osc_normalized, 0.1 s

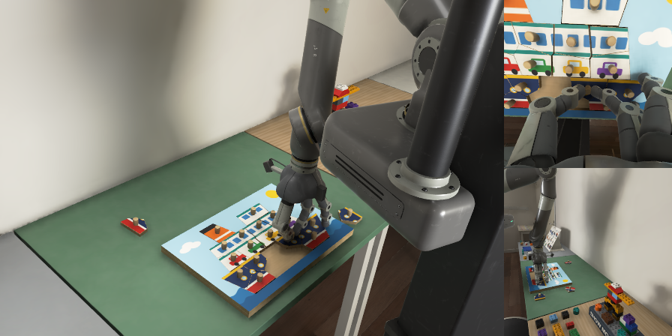R 329 60 46, 0 1 -100, 35 -94 -1, 7, tips 0 -16 175, 30 95 176, 0 14 178, -30 94 176. Base. Camera -436 630 782, 74 -43 -52, -45 -89 9

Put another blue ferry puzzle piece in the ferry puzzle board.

[0.000, 0.000, 0.000, 0.000, 0.000, 0.000, 1.00, 0.000, 0.000, 0.000, 0.000, 0.000, 0.000, 0.000, 0.010, 0.005, 0.000, 0.000, 0.000, 0.000, 0.000, 0.000]
